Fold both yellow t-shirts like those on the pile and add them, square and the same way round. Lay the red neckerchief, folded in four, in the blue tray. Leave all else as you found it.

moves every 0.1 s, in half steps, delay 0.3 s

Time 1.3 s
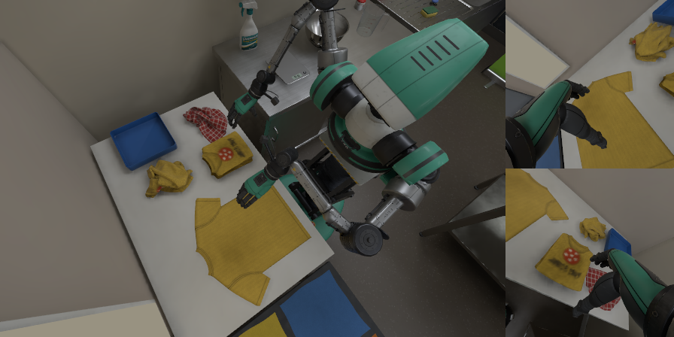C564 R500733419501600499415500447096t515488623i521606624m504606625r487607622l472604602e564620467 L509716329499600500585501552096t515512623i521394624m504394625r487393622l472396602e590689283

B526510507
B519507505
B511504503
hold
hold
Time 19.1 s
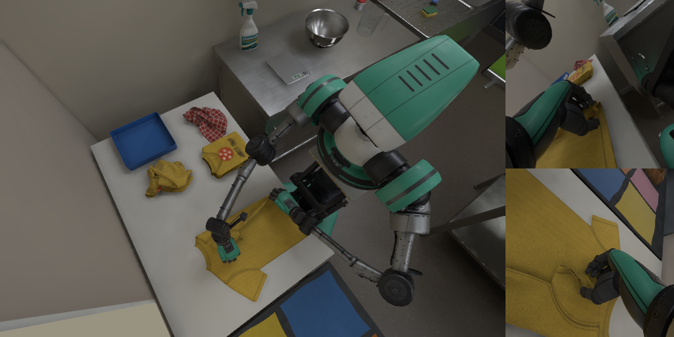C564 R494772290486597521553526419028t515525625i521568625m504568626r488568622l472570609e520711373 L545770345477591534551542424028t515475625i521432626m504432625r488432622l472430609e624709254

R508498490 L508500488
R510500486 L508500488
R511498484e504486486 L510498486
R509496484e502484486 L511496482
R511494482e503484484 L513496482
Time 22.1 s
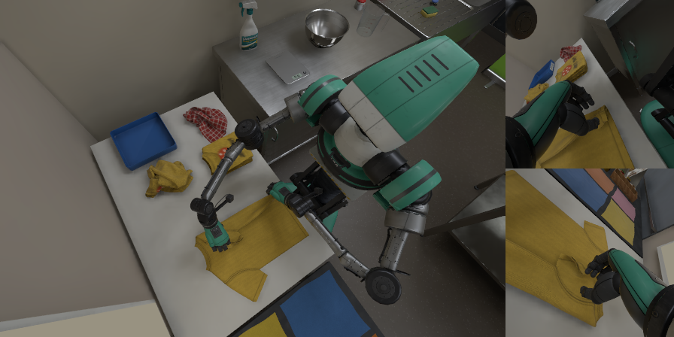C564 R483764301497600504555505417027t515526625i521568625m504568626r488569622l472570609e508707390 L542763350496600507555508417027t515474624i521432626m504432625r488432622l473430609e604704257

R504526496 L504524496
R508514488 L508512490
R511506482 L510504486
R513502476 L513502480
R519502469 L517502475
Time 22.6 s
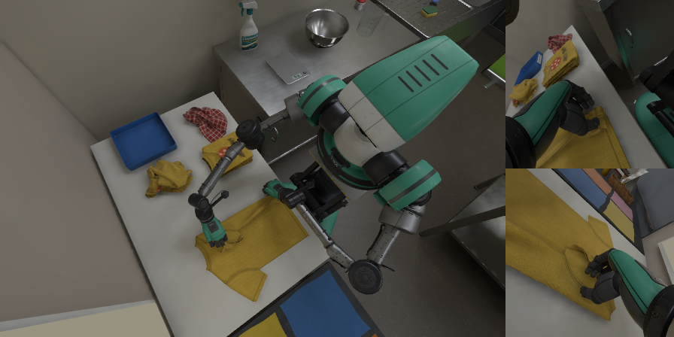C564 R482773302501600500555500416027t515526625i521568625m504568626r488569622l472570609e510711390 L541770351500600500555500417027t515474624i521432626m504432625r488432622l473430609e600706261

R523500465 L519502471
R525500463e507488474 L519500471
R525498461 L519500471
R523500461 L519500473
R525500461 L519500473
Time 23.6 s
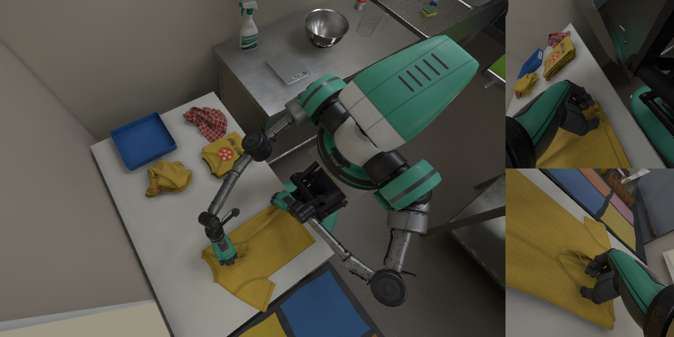C564 R493773285501600500555500417027t515526625i521567625m504568626r488569622l472570609e516708376 L549771338499600500555501416027t515474624i521432626m504432625r488432622l473430609e613702254

R515496477 L515496477
R513492482 L513492478
R512482486e498486496 L511484480
R510470488 L509474480
R508462492 L509468482
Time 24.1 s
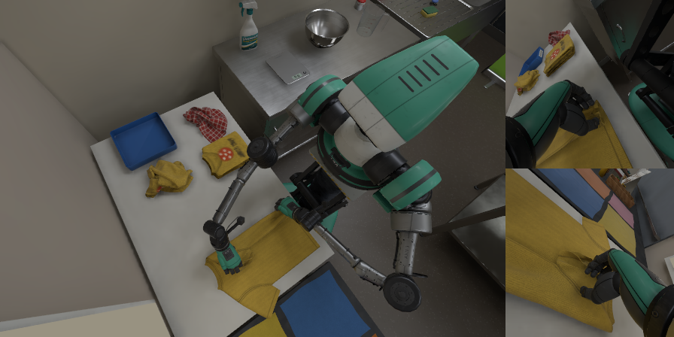C564 R498773278501600501555500417027t515526625i521567625m504568626r488569622l472570609e521705367 L554770331499600500555501416027t515474624i521432626m504432625r488432622l473430609e620699251

R508462494 L508466486
R504470498 L506474490
R502480500 L504482494
R500490500 L502490498
hold
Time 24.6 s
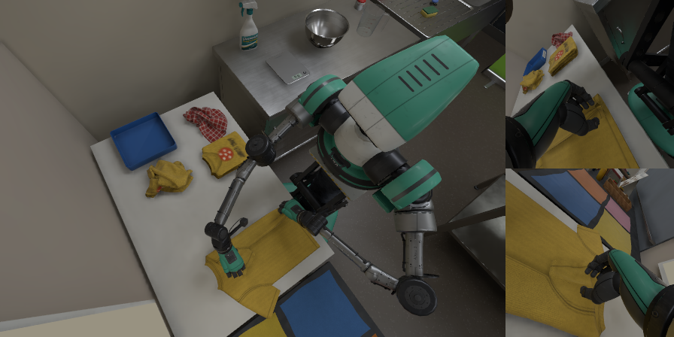C564 R501764275500600500555500417027t515526625i521567625m504568626r488569622l472570609e519702368 L556763326499600500555501416027t515474624i521432626m504432625r488432622l473430609e627694249

R502498500
R502498500
hold
R500498502 L502498498
R500492510 L509490484
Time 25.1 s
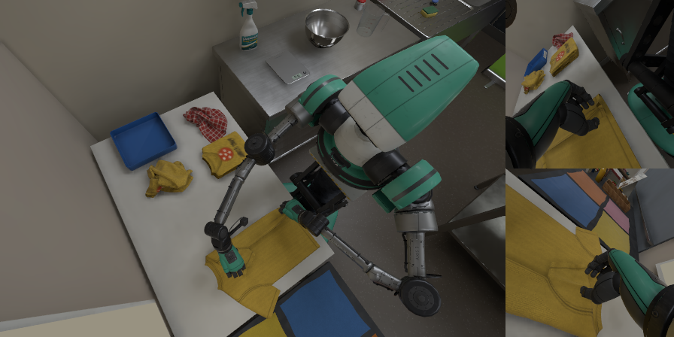C564 R501763275500600500555500417027t515526625i521567625m504568626r488569622l472570609e518702369 L556761326500600500555500416027t515474624i521432626m504432625r488432622l473430609e628693249

R499484524 L517480465
R501474540 L526468443
R508468550 L532462427500498498500
R516468552500498500500e464500571 L534462423
R522472547e470496563 L528468423
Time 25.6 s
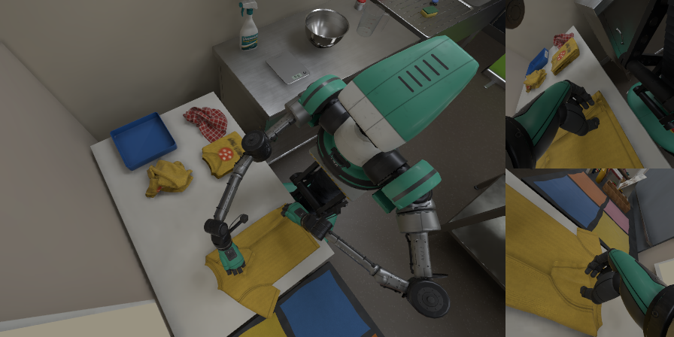C564 R500760280500600500555500416027t515526625i521567625m504568626r488569622l472570609e513703376 L560758319499600500555501416027t515474624i521432626m504432625r488432622l473430609e637690248

R531478539 L524478423
R539486533 L515486421
R549490528500498498500 L505492418498498498500
R557492530 L491496412
R567494534502496500500 L477496409500498498500
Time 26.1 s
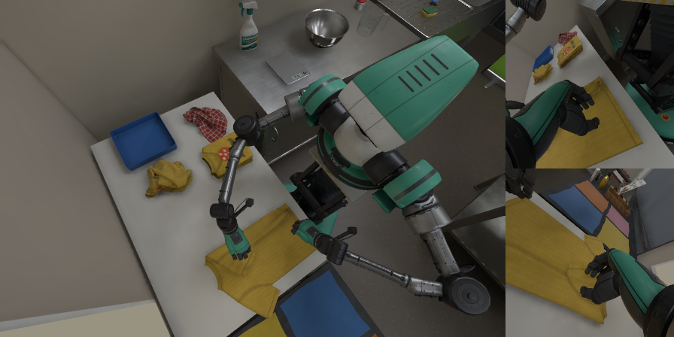C564 R507753291499600500556500417027t515526625i521567625m504568626r488569622l472570609e506703392 L567750298500600501556501417027t515474624i521432626m504432625r488432622l473430609e656684251

R573494536 L467496405500498500500
R575496536500498498500e495500536 L459498407
R575498536500498498500e495498534 L455500411498496500500
R575498536 L453500421e454500490
R575500532502498498500 L454500431e450500490
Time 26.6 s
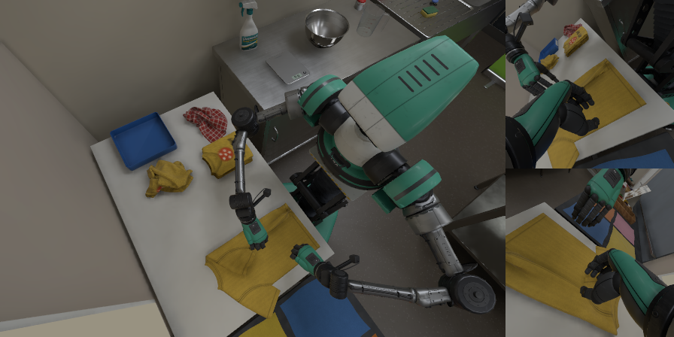C564 R524751300499600499557500418027t515526625i521567625m504568626r488569622l472570609e504705403 L561749274500600500557500418027t515474624i521432626m504432625r488432622l473430609e654684250

R579502517 L454502437e448502492
R586508505 L452506442
R592506491 L452508444
R597512483 L452514446
R597516473 L452516450
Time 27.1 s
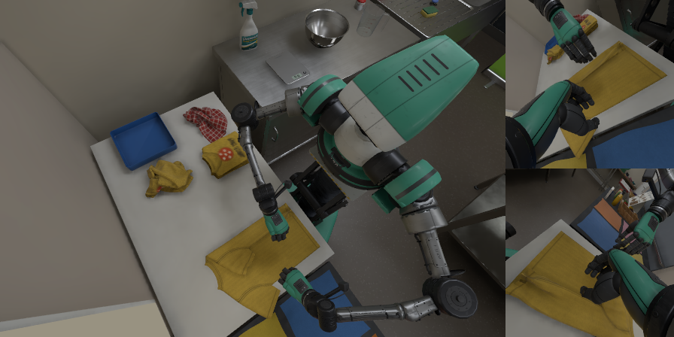C564 R544751306500600500558500419027t515526625i521567625m504568626r488569622l472570609e505706406 L548749256500600500558500419027t515474624i521432626m504432625r488432622l473430609e640685248

R593520469 L457518457
R583522469 L463522465
R573526472 L467526473
R559536474 L475536483e460512507
R543546479 L484544489e468514507
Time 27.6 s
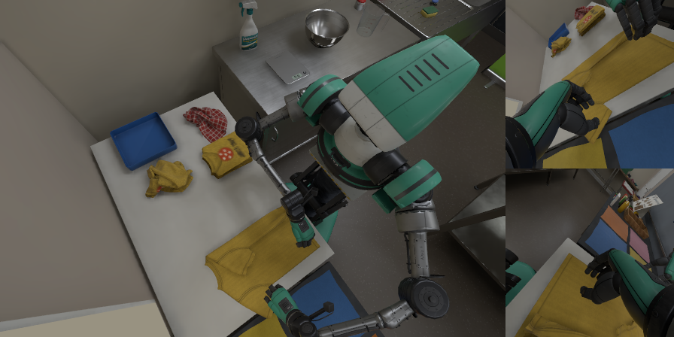C564 R569756300500600500558500419027t515526625i521567625m504568626r488569622l472570609e510711392 L537754243500600500558500419027t515474624i521432626m504432625r488432622l473430609e625689248

R528544485 L490542492e476516507
R518532489 L492532496
R508518494 L496516498
hold
hold
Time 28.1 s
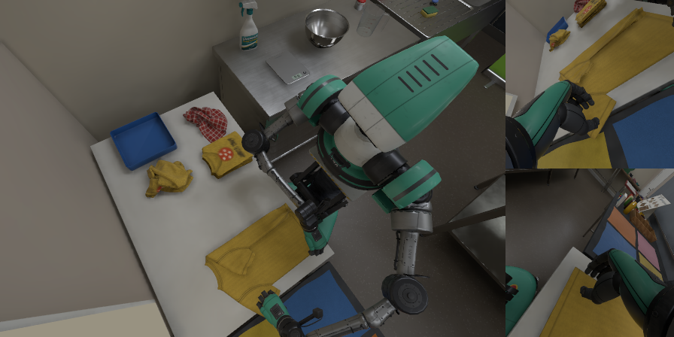C564 R580765295500600500558500419027t515526625i521567625m504568626r488569622l472570609e516717384 L532764240500600500558500419027t515474624i521432626m504432625r488432622l473430609e617693250

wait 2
R502502500 L500504500
R506508500 L498510500
R508514498500498502500 L494518502498500498500
R508516496 L494522502
R508516498 L494522502496500498500
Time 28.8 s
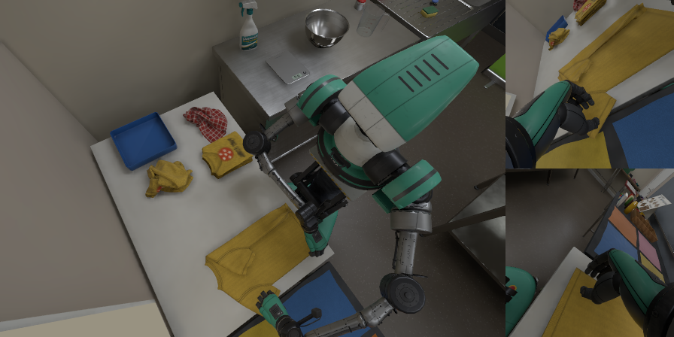C564 R581767294500600500558500419027t515526625i521567625m504568626r488569622l472570609e517718384 L532765240500600500559500419027t515474624i521432626m504432625r488432622l473430609e616694251

R508514498 L494518500
R506510498 L496514500498500498500
R504506498 L498510500
R502504500
L498500500
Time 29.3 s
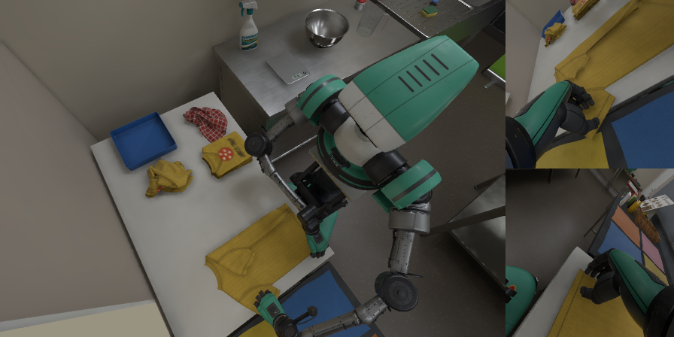C564 R582771294499600500559500419027t515526625i521567625m504568626r488569622l472570609e519719383 L531770240502600498559497419027t515474624i521432626m504432625r488432622l473430609e613696252

hold
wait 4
R500502500 L502502500
R500504500 L502504500
R500506500 L500506500
R500504500 L500506500
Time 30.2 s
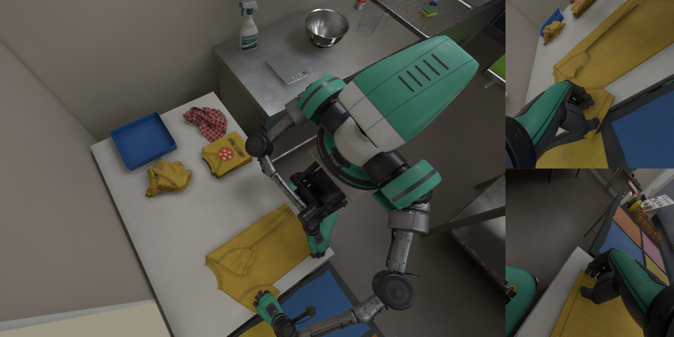C564 R583772293499600500559500419027t515526625i521567625m504568626r488569622l472570609e519720383 L530772240502600497559497419027t515474624i521432626m504432625r488432622l473430609e612696252

R500506500
R500506500
R500506500 L500506500
R500506500
hold
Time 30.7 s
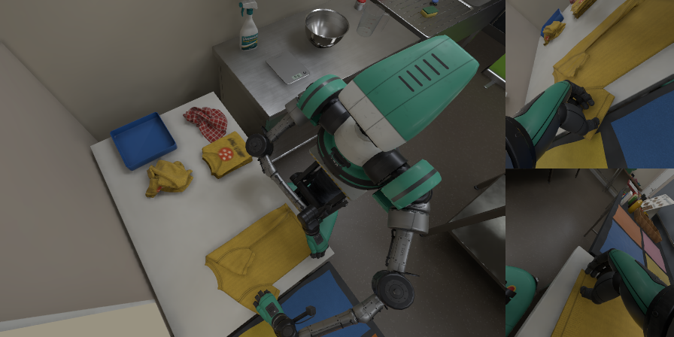C564 R583773293499600500559500419027t515526625i521567625m504568626r488569622l472570609e520720383 L530772240502600498559497419027t515474624i521432625m504432625r488432622l473430609e612697252

Lm501499501
Ri499501500m500500499
L502506498
hold
Ri500501500
Rt501501499 Lm499498501
Li501498500
Rm500500501
Rm500501500r500498500l500498500
Rt500505499i500498500m500499500r500495500l500495500 Li500499500
R496504504t501510498i500495499l500496500 L498508502
R494504508t501513497i500494498m500497499 L496508506
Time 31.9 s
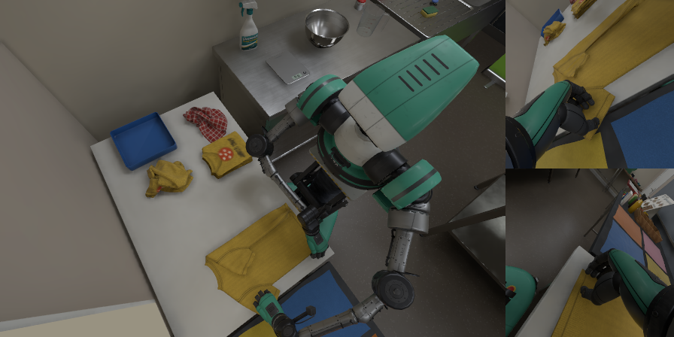C564 R583773293499600500559500419027t515526624i521567625m504568625r488568622l472570609e520720383 L530772240502600498559497419027t515474624i522432625m504433625r488432622l473430609e612697252

R492504512t501509498i500495499r500498500l500499500 L494506510500500500500
R490504512t500502500i500499500m500499500l500498500 L492506512502500500500m500496501
R490504512t500496502i500501501r500498500 L490506514i499498501
R490504512t499495502m500500501l500498500 L490506514502500500500t499500500
R490504512t499495502i500502501r500498500l500498500 L492506514m500496501
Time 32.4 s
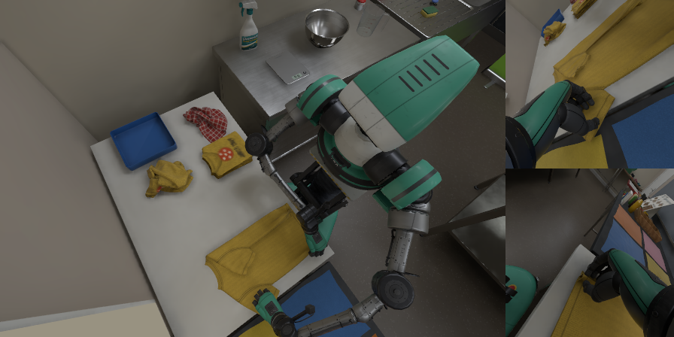C564 R582774295499600499559500419010t516538621i520561624m504565624r488563622l472565609e519720385 L529772242501600498559498419026t515474624i521433625m504434625r488432622l473430609e612697252

R488506512 L492506514
R490506514t500496501 L492506514502500500500
R490506514r500499500l500499500 L492508512502500502500
R490506510 L494508508m500498501
Rt500497501 Lt501500500i501498500
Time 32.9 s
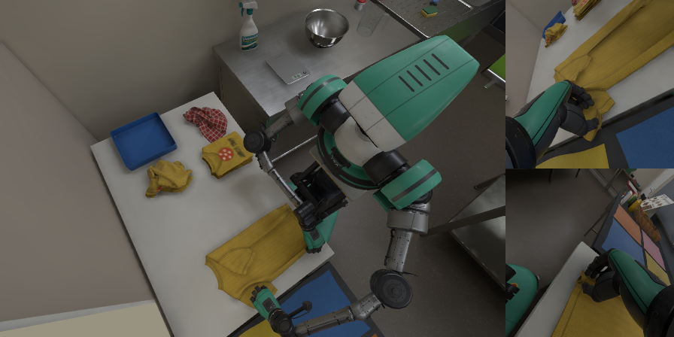C564 R580773298500600499559500419015t515534623i520563625m504565625r488561622l472562609e517720387 L527772245501600499559499419027t514474624i520433625m504432625r488432622l473430609e611697253

Rt500497501
L500506502
R498506502 Lt501501500i500498501
Rt500497501 Lt501500500i500498501r500501500
Rt501505499i500497500m500498500 L500508502t500496500i500504500m500504500r500505500l500505500
R496506504t502515495i500491498m500495499 L498508504i500506500m500505500
R494506506t503526489i500485495m500492497r500499500l500499500 L498508504t500496500m500505500r500505500l500505500
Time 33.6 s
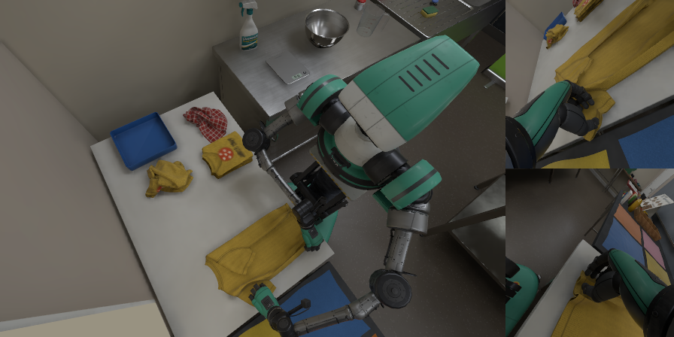C564 R579773299499600499559500419017t515533623i520564625m504565625r488560622l472562609e516720389 L526772246500600500559500419027t515474624i521432625m504431625r488432622l473430609e611698253

R494504506t503523489i500486495m500492497r500498500l500498500 L498508504t500496500i500505500m500505500r500505500l500505500
R494504506 L498508504i500506500m500505500r500505500l500505500
R494506506t502517492m500496499r500498500l500498500 L498508506t500496500i500505500m500505500r500506500l500505500
Rt502517492i499486495m500496499r500498500l500498500 L498508506t500496500i500506500m500505500r500506500l500505500
R496506506t502517492r500498500 L498508506t500496500i500506500m500504500r500506500l500505500
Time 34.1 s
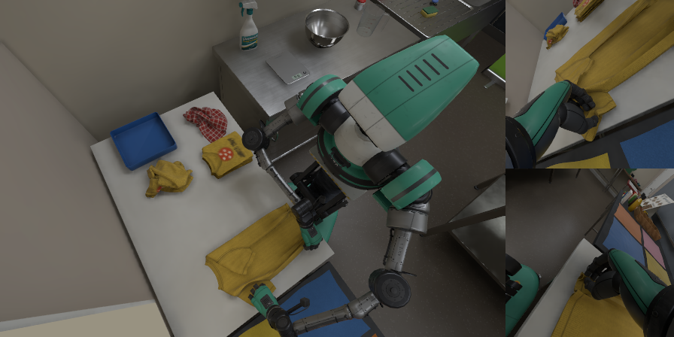C564 R578774301499600499559500419000t516545620i521558624m504557622r488558622l472560609e516720391 L525772247500600500559500419014t515469624i521440626m504439625r488440622l472438609e610698253

R494506506t502518491i499485494m501496499r500498500l500498500 L496508504t500496500i500506500m500504500r500506500l500505500
R494508506i498484494m501496499r500498500 L496508504t500495500i500506499m500504500r500506500l500505500
R496506506m500495499 L498508504t500495500i500506499m500504500r500505500l500505500
R496506504l500499500 Lt500494500m500505500l501505500
Rt503519491i500483494r500499500 Lt500499499m500505500
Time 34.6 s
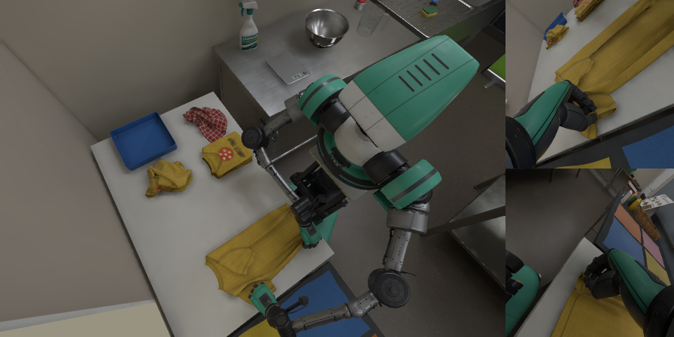C564 R577774302500600499559500419000t516547620i522559624m504556623r488555622l472557609e515720392 L524772248500600500559500419001t515464625i521449626m504446625r488450622l472446609e610698253

Ri500483494m501495498l500499500 Lm500505500
Rr500498500l500499500 Lt502482494i499509496m500503498
Rt503520490i498482493m501494498l500498500 L502508500t503470489i498514494m500504497
Lt505462483i497518491m501506495
hold
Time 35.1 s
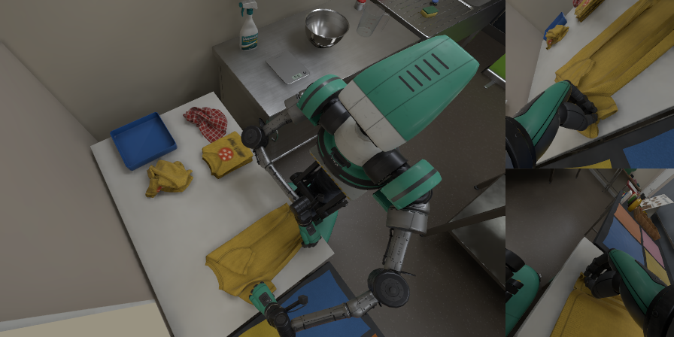C564 R577773302500600499559499419000t516547621i522558625m504556624r488554622l472556609e515720392 L524772249500600500559500419000t515465625i522452625m504452625r488453622l473451609e610698253

Rt503521489m500494497r500499500 Lt506465483
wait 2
Rl500499500
R500506500500500500500 L500502500
R502502496500500498500 L502492498500500498500
R504496492498500498500 L504478496498500498500
R508488488496500496500 L504464494498502496500
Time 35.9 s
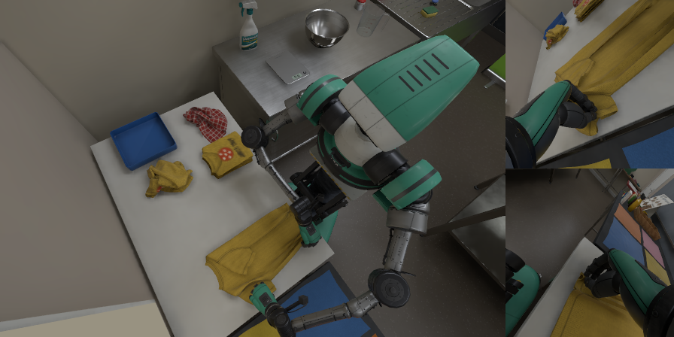C564 R577773302500600499559499419000t516546621i521558625m504555624r488552622l472554609e515720393 L524772248500600500559500419000t514460625i521450626m505449625r488453622l473451609e610698253

R508482490496500494500 L502456496496502496500
R504480496494500494500m501493497r500499499 L496454504496500496500
R500482502492500494500i499481492 L492454512494500496500
R498484504492500494500 L487456520494500494500
R498484504492500494500i497482493 L481460525494500494500
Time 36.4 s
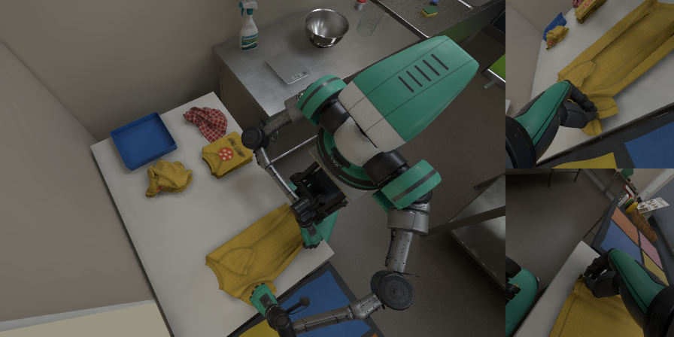C564 R578771300503600497559496419000t516546621i521558625m504555624r488552622l472553609e515720392 L525766247502600498558497419000t514460625i521450626m505449625r488453622l473451609e611695252

R498486504492502494500t502521489 L479468531494500496500e480476501
R496488506492502494500 L479476533494500496500
R496490508492500494500i498482492r500499500l500499500 L475480537494500496500
R494490510492500494500t504522489 L473484539494500496500
R492492512494500494500 L471488541494500496500
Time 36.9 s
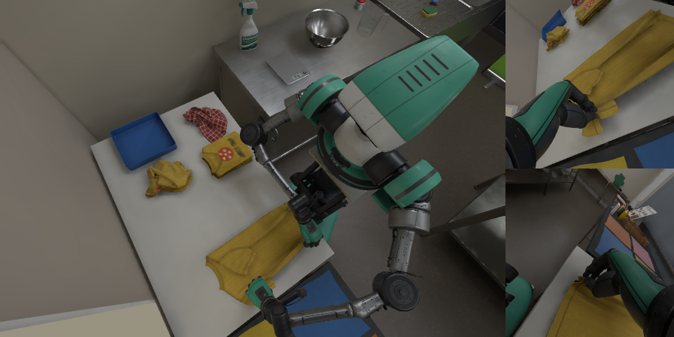C564 R578767300508599490558487420000t515547621i522556625m504555624r488551621l472553609e514720396 L521755252506599492558490419000t514460624i521450626m505449625r488453622l473451609e609689252

R490496512494500494500m500492497 L471494541494500496500
R492500512494500496500 L473500541494500496500
R494502512494498496500t504522488 L473508539496500496500
R492504512494500496500i499481492r500499500l500499500 L475514539496500496500e465498519
R492506512494500496500 L475520537e467500519
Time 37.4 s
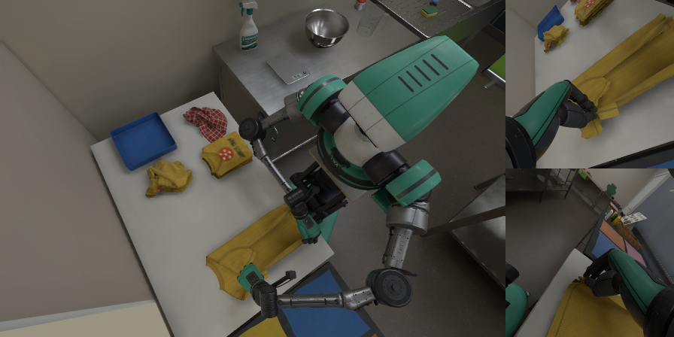C564 R576765303513598482557478421000t515547621i521557626m503555625r488551621l472552609e512720404 L514751263511598486558483420000t514460624i521450626m505449625r488453622l473451609e601686255

R492506512496500496500 L475520535496500498500
R494508510496500496500 L477526533
R494510508498500498500 L479528531
R496512506 L483534527
R496514506 L483538523
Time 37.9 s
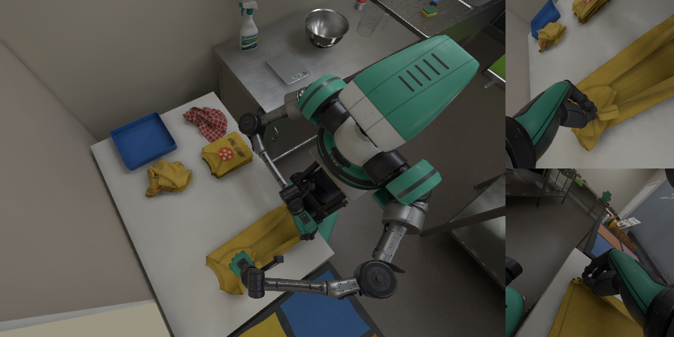C564 R574766306516596478556472422000t516547621i525555625m503554625r488550621l472551609e512720410 L507756273514598483557478421000t514460624i521450626m505449625r488453622l473451609e592687260

R496514504504500502500 L487538518500500502500
R498514502508500506500 L488534514504500504500
R500512500510500508500 L492530510506500506500
R500510498508500506500 L496524506
R500504498506500504500 L500514504502500504500
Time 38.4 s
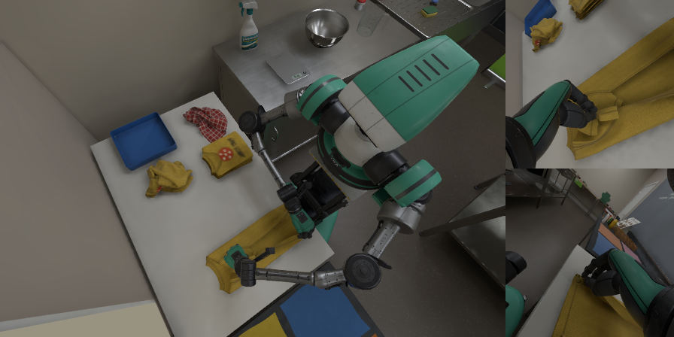C564 R573770307516596479557473422000t516547621i525555625m503554625r488550621l472551609e512721411 L502765279513598483557478421000t514460624i521450626m505449625r488453622l473451609e588693264

L498504500
R500500502 L500502500
hold
hold
hold
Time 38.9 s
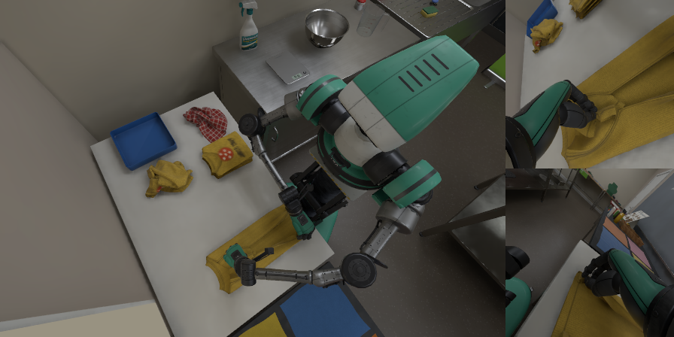C564 R573771307512598484557480421000t516547621i525555625m503554625r488550621l472551609e512721408 L501770280510598486558483420000t514460624i521450626m505449625r488453622l473451609e588695265

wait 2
R500498500502500504500t503520489i495484493r500501501l500501500 L500496500504502502500t505470485i497518491m500508496r500499500l499499500
R500496500506500508500t501507496i496492496m501499498r500506501l499506501 L500494500508502504500t503484493i499507497m499500498r499493500l498493501
R500496500510500510500t500489502i497504499m501507500r500511500l500512501 L500496500508500504500t502503499i499491501m499490500r500488501l499487501
R500496502512500508500t500482503i498509500m501510501r500514501l501513500 L498498502508500506500t501512501i499487501m499489500r500487500l500485500
R498496504512500508500t501481503i498509500m500509501r500510500 L496498504510500508500t502515501i499485500m500488500r501492499l501491499
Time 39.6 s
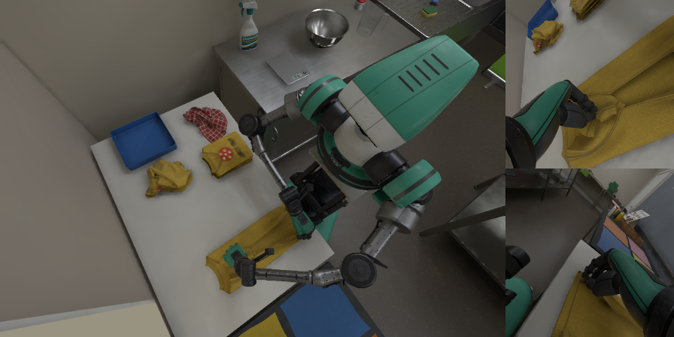C564 R572771308510599486558483420000t515547621i523556625m503555625r488552622l472553609e512720407 L501769281509599489557486419000t514459624i523449626m505448625r487450622l472449610e589696265

R498498504512500508500t500489502l500505499 L498498506510500508500t500510501i499492499m500494500r500493499l501494499
R498500504510500510500t500497501i500502500m500501500l500502500 L498500504510498508500t500503500i500498499m500498500r500496500
R496502504510500508500 L498500504510500508500e508506496
R496502506506500506500t500501500i500499500 L496502506508500504500
R496502508 L494502510
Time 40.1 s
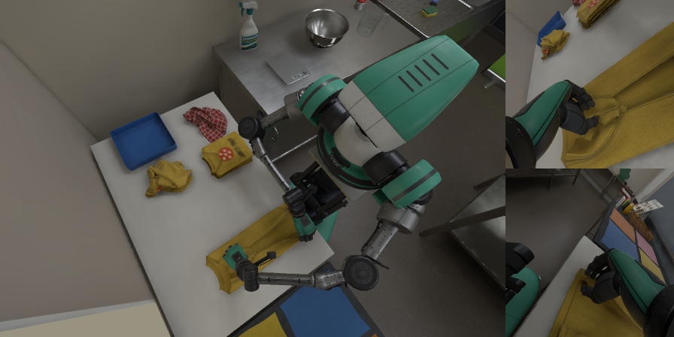C564 R572771309502600497559496419023t515528625i521566625m504566625r488565622l472567609e512719402 L500769282503600497558496419022t515472624i521435625m504434625r488435622l472433609e591699264

R494500510 L492502514
R494500512 L491500516
R492500512 L491500516
R492500514 L489500516
R492498514 L489500518
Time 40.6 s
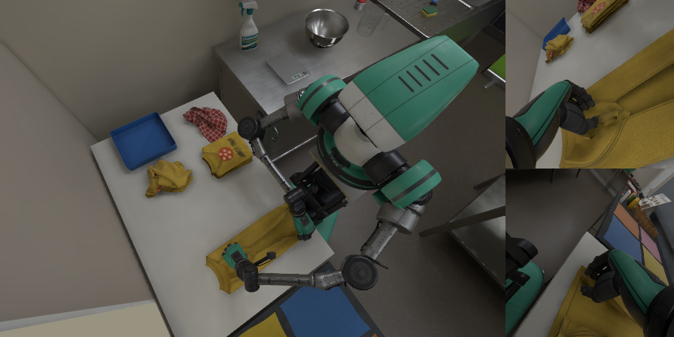C564 R570771311500600499559500419021t515529625i521565625m504565625r488565622l473567609e511718403 L498769285501600501558500419022t515472624i521435625m504435625r488435622l472433609e590699265

R492498514 L489498518
R490496512 L489496516
R492490512 L489492516
R492480512 L490482514
R494470510 L492470512500500502500
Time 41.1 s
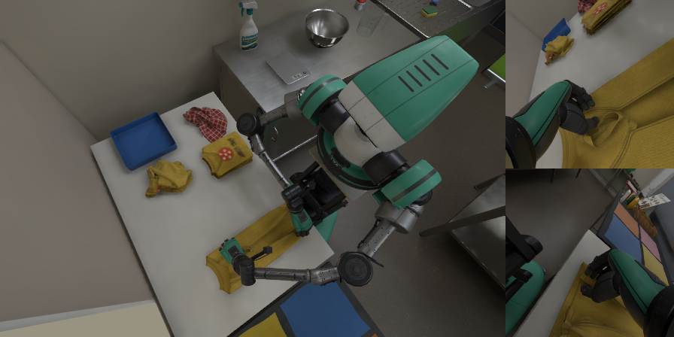C564 R568771314500600499559500419021t515529625i521565625m504565625r488565622l473567609e510717407 L495769289501600501558500419022t515471624i521435625m504435625r488435622l472433609e587700267

R496460506 L494456510e500474492
R498454504 L496448506
R500456504 L498452502
R500466502 L500462500
R500482500 L500478500
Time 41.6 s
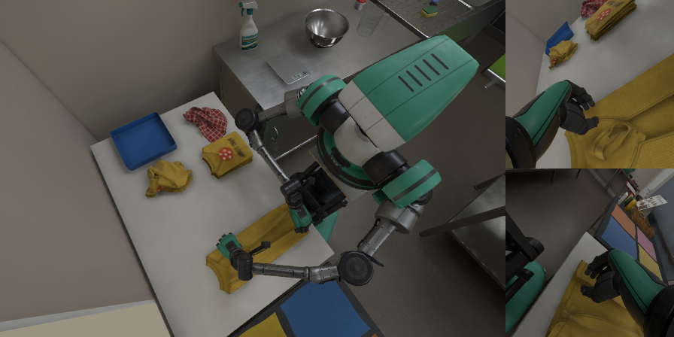C564 R567763317500600499559499419021t515529625i521565625m504565625r488565622l473567609e508713409 L493760292500600500558500419022t515471624i521435625m504435625r488435622l472433609e586695266

hold
hold
L508500488498500498500
R500498500 L517500473496500496500
L527504457492500496500
L532510445490500494500
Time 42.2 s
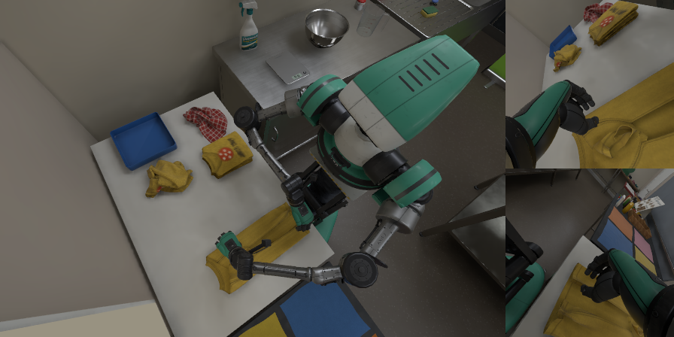C564 R566758317500600499559500419021t515529625i521565625m504565625r488565622l473567609e507712409 L493756292500600500558500419022t515471624i521435625m504435625r488435622l472433609e587693265

L534512441490500492500e521490483
L534516443490500492500e519490483
Re496494496 L536520441490500492500e521496483
L536528441492500494500e520502487
L527532455494500494500
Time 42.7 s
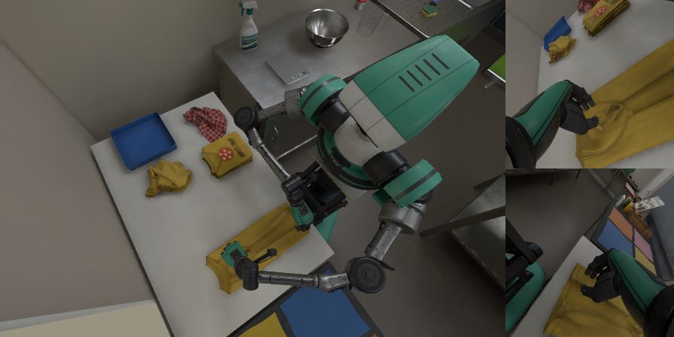C564 R566758317500600499559500419021t515529625i521565625m504565625r488565622l473567609e507712409 L500757280505600494558492419022t515471624i521435625m504435625r488435622l472433609e591691261

L515534475494500496500
L504532494
L498526502
L494518510
L490506514
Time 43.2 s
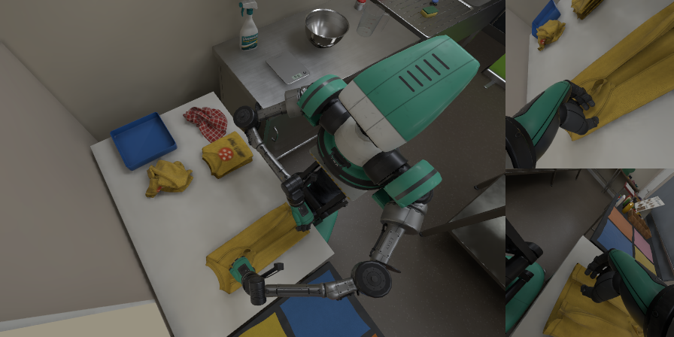C564 R566758317500600499559500419021t515529625i521565625m504565625r488565622l473567609e506711409 L508766268510599486558483420022t515471624i521435625m504435625r488435622l472433609e595693259

L485502523
L481502531
L479500535
L477498535
L477500535
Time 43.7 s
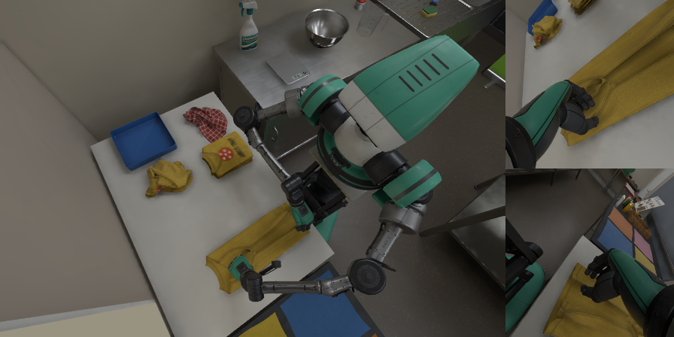C564 R566758317500600499559500419021t515529625i521565625m504565625r488565622l473567609e506711409 L506769271510599486558483420022t515471624i521435625m504435625r488435622l472433609e591695262

L477500535
L477500535
L479500533e477494519
L481500531e479494517
L483496529
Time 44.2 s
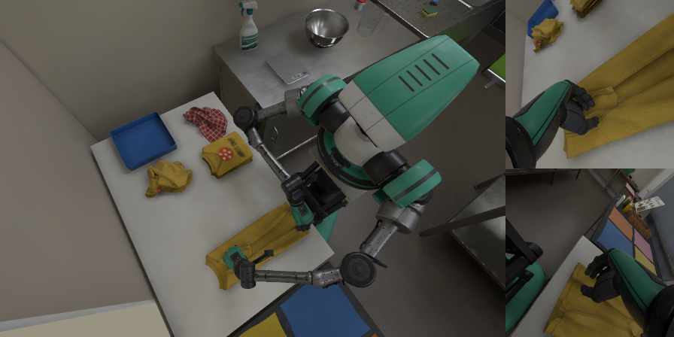C564 R566758317500600499559500419021t515529625i521565625m504565625r488565622l473567609e506711409 L499769280510599486558483420022t515471624i521435625m504435625r488435622l472433609e586696267

L487492524502500502500
L491482520506500504500
L497470518508500506500
L501462516510500508500
L506460512510500508500
